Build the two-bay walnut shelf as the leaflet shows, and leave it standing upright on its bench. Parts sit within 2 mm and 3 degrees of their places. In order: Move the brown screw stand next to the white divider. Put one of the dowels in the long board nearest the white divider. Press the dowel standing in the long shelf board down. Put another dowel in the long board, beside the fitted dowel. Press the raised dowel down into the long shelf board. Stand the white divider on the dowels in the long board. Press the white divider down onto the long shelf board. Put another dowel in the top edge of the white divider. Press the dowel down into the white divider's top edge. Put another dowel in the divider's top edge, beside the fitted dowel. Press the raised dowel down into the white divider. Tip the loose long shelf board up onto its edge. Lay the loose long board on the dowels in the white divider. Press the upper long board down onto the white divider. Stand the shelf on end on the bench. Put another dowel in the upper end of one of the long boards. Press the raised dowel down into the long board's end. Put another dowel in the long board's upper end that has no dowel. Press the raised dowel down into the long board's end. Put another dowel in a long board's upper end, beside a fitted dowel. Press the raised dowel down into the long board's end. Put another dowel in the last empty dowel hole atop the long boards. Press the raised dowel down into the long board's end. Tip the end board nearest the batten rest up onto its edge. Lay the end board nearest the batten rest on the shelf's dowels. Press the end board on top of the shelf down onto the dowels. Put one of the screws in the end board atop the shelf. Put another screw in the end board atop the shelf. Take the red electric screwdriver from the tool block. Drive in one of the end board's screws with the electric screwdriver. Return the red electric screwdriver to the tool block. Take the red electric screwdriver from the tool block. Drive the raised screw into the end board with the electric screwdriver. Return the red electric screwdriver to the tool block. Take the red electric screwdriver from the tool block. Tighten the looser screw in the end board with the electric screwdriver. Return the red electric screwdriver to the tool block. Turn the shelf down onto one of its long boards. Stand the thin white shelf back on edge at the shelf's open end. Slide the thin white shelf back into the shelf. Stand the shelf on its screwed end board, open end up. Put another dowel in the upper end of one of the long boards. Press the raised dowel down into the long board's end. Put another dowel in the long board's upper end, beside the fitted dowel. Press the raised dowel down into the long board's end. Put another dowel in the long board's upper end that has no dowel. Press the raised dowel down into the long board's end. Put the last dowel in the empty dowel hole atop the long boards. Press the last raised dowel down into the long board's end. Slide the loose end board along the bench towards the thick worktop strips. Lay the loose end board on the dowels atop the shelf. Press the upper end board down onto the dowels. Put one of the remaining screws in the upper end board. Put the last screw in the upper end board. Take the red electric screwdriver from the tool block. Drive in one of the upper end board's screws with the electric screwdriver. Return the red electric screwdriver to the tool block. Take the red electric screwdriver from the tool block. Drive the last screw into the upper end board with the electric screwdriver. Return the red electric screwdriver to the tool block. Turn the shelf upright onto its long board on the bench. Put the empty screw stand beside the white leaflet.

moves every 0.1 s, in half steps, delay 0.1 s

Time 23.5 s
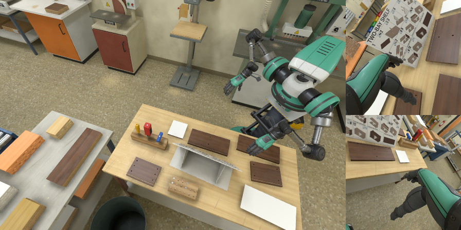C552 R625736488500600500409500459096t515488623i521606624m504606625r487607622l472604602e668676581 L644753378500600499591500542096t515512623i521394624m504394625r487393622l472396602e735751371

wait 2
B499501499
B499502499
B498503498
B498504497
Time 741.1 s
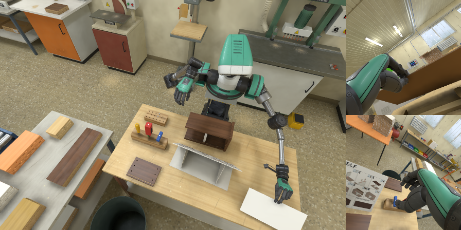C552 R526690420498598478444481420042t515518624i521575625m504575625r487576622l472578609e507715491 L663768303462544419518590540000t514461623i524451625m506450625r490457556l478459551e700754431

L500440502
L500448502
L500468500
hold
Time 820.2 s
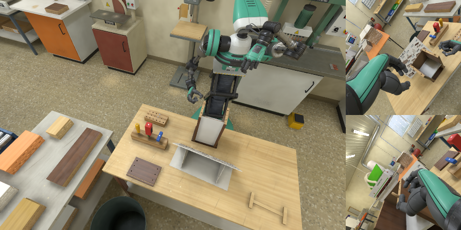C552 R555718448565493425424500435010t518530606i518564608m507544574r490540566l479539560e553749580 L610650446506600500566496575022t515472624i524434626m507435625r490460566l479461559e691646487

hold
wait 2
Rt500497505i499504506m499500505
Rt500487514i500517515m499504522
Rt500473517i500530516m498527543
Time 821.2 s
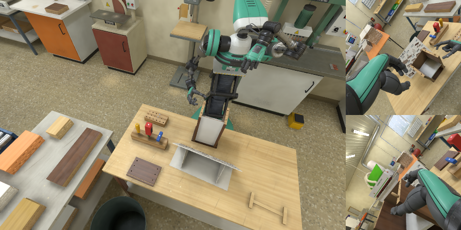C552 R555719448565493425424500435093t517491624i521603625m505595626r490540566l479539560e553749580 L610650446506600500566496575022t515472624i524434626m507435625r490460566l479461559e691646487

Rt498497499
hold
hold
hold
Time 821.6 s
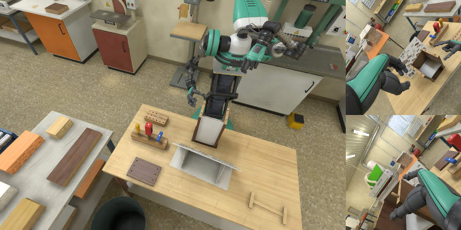C552 R555719448565493425424500435096t515487623i523601626m506606625r490540566l479539560e553749580 L610650446506600500566496575022t515472624i524434626m507435625r490460566l479461559e691646487

R500490500503496508500t500503501i501500500m500497500
R500480498506492517500t500508502i500495500m500492500
R500470498509488525500t500511502i500492500m500488500
R500464498510486530500t500512501i500494499m500488500
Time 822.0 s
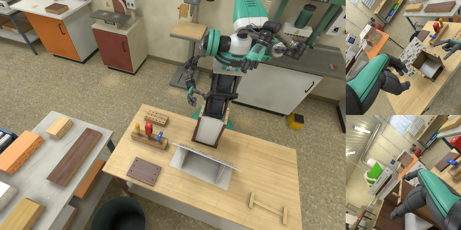C552 R555716448568501427427496432091t515493624i523596627m506601625r490540566l479539560e546746579 L610650446506600500566496575022t515472624i524434626m507435625r490460566l479461559e691646487

R500460498512484532500t500510500m500488500
R500460498512484534500t500508499i500495499m500488500
R501460496510484534500t500509500i500491500m500488500
R503462496510484532500t500510500i500490500m500488500
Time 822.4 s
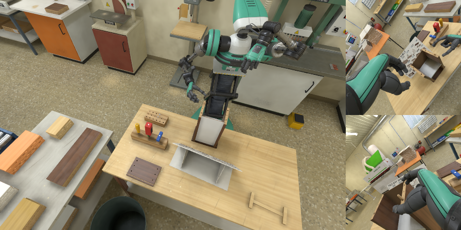C552 R555709448573524436438485423067t515506625i523589626m506585625r490540566l479539560e531736574 L610650446506600500566496575022t515472624i524434626m507435625r490460566l479461559e691646487

R503462496512484532500t500511500i500490500m500488500
R503462496512484532500t500509500i500490500m500488500
R503462494512484534500t500509500i500488500m500488500e441424470
R505464495512484534500t500510500i500487500m500494500
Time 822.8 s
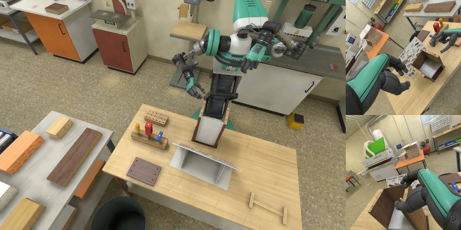C552 R556702447572545448452479415040t515518625i523576626m506570626r490540566l479539560e518722568 L610650446506600500566496575022t515472624i524434626m507435625r490460566l479461559e691646487

R505464495510484532500t500511500i500488500m500494500
R507466495510484532500t500510500
R507472493512484532500t500505500
R507478491512484532500t500502499i500498499m500498499
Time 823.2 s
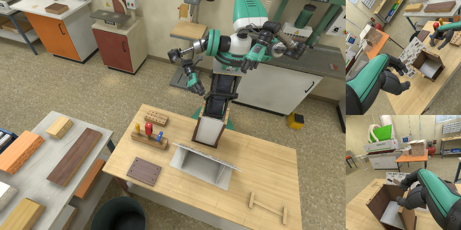C552 R557696446564566461468477408018t515530625i523562626m506563626r490540566l479539560e510706560 L610650446506600500566496575022t515472624i524434626m507435625r490460566l479461559e691646487

R509484491510486532500t500502500m500499500
R511488489510486532500t500501500
R511492489510484532500i500501500
R513496490510484532500
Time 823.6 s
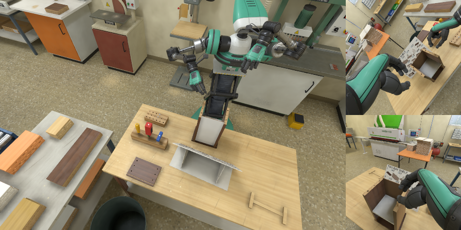C552 R558693445550582473483479404015t515531625i523561625m506562626r490540566l479539560e511701549 L610650446506600499566496575022t515472624i524434626m507435625r490460566l479461559e691646487

R513500490510484534500
R513504490512484534500
R511510489512484532500
R511516491510484532500
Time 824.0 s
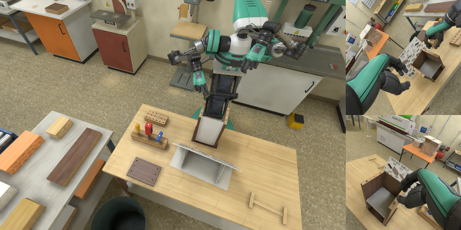C552 R560694443532594486500485401015t515531625i523562625m506561626r490540566l479539560e515700536 L610650446506600500566496575022t515472624i524434626m507435625r490460566l479461559e691646487

R511522493510484532500
R509528495510486532500
R508532497510486532500
R506538503508486527500
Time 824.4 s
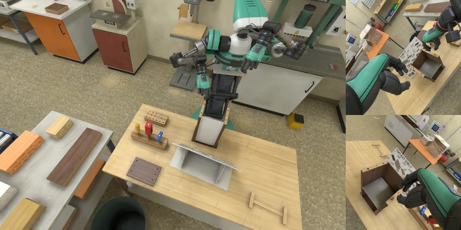C552 R561700442510599496513495401015t515531625i523562625m506561626r490540566l479539560e518699529 L610650446506600500566496575022t515472624i524434626m507435625r490460566l479461559e691646487

R502540512506492517500
R500540518
R498526514500498502500
hold
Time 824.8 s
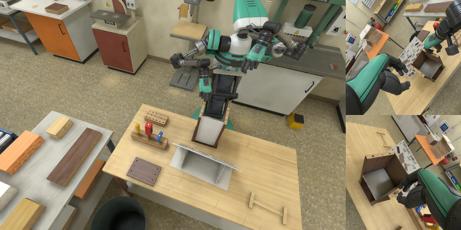C552 R561708444499600500519500402015t515531625i523562625m506561626r490540566l479539560e517700532 L610650446506600500566496575022t515472624i524434626m507435625r490460566l479461559e691646487

R500500502500500500500
R502498500
hold
hold
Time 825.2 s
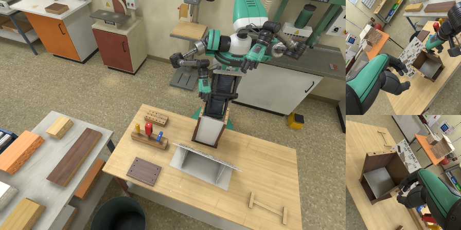C552 R561709445499600500519500402015t515531625i523562625m506561626r490540566l479539560e517700532 L610650446506600500566496575022t515472624i524434626m507435625r490460566l479461559e691646487

R500500500
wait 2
R500500500
R492504499
R484510498
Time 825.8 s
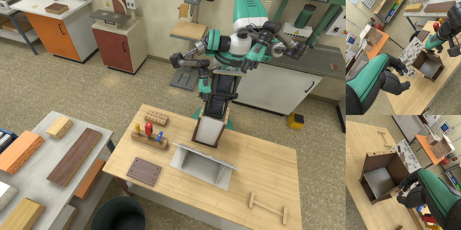C552 R561709444499600500519500402015t515531625i523562625m506561626r490540566l479539560e517700532 L610650446506600500566496575022t515472624i524434626m507435625r490460566l479461559e691646487

R488516498
R494522499
R498526502
R498532502
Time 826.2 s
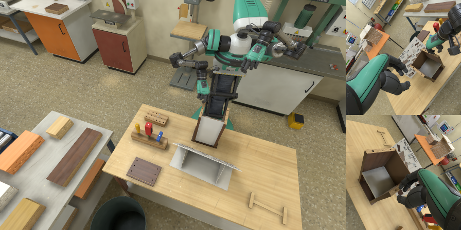C552 R559712444500600499519499402015t515531625i523561625m506561626r490540566l479539560e516701534 L610650446506600499566496575022t515472624i524434626m507435625r490460566l479461559e691646487

R496538499
R496540499
R496542501i501501502
R496542501i501501502
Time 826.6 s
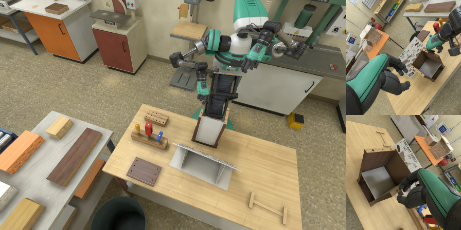C552 R560714444500600497519497402014t515531625i523559624m506561626r490540566l479539560e516702535 L610650447506600499566496575022t515472624i524434626m507435625r490460566l479461559e691646487

R496540503i501502502
Ri501504503
Ri501505503
Ri501506503
R496540503i501507503
R494542501i501508503
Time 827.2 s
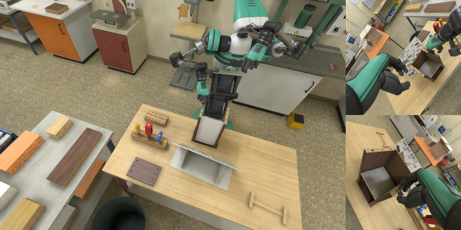C552 R559714444501600496519496402014t515532625i523559625m506561626r490540566l479539560e516702536 L610650447506600499566496575022t515472624i524434626m507435625r490460566l479461559e691646486

R494544499
R496546501i502509503
R496546501
R496546503i502510503
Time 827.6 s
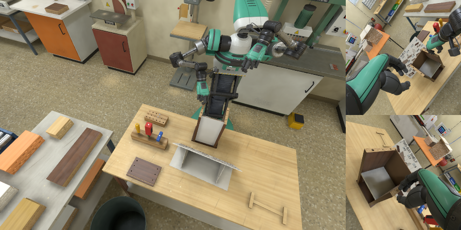C552 R559714443501600496519496402013t515532625i523558625m506561626r490540566l479539560e516702536 L610650447506600499566497575022t515472624i524434626m507435625r490460566l479461559e691646487

R495548505i502511503
Ri502512503
R494548501
hold
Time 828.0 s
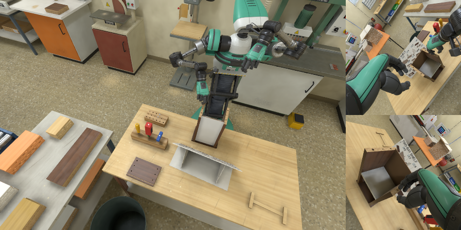C552 R559714444501600495519495402014t515532625i524560625m506561626r490540566l479539560e515702536 L610649447506600499566497575022t515472624i524434626m507435625r490460566l479461559e691646487

R496548499i502511503
hold
Ri502512503
hold
Ri502513503
hold
R494548497
Ri502513503
R496548497i502514504
R498550500
Ri502515504
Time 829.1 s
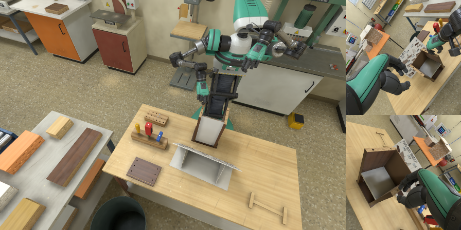C552 R559714444501600495519495402014t515532625i523560625m506561626r490540566l479539560e516703536 L610649447506600499566497575022t515472624i524434626m507435625r490460566l479461559e691646487

R496550501
Ri502516504
R494550499
Ri503516503
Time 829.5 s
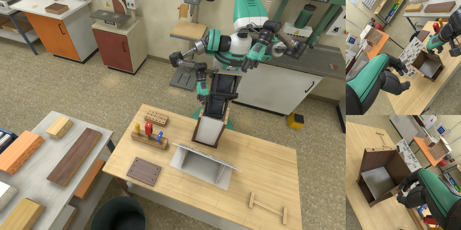C552 R559714444501600495519495402014t515532625i523560625m506561626r490540566l479539560e515703536 L610649447506600499566497575022t515472624i524434626m507435625r490460566l479461559e691646487

hold
Ri503517503
R496550497
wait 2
R496522499
R494498501512502504500i503517504
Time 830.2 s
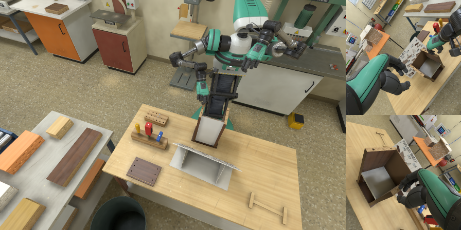C552 R559714445500600496519496402016t515532625i524563626m506561626r490540566l479539560e515702536 L610649447506600499566497575022t515472624i524434626m507435625r490460566l479461559e691646487

R475498503508512501500
R452504510504524501500i501504501
R437522522500534502500i498491499
R430540525500538502500i498488498e474482559
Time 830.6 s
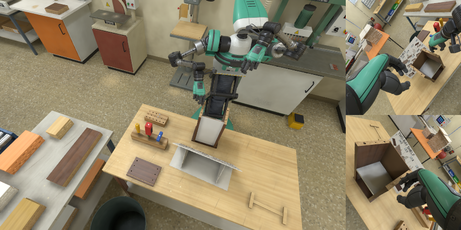C552 R550716446500600500503500400021t515531625i526574629m506561626r490540566l479539560e513701541 L610650445506600500566496575022t515472624i524434626m507435625r490460566l479461559e691646487

R426550524500538500500i498490498
R425554520500538500500i499494498
R425556518500540500500i499496499
R427556519500540500500i500498499
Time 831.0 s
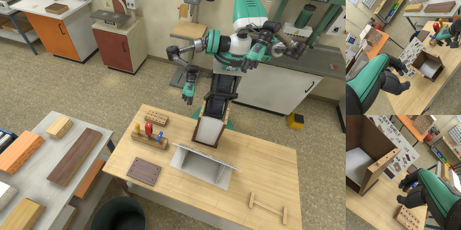C552 R534727451500600500475500403016t515531625i524563626m506561626r490540566l479539560e509696553 L610650446506600500566496575022t515472624i524434626m507435625r490460566l479461559e691646487

R427554521500538500500
R427552521502538500500
R427552521502540500500
R425554520500540502500
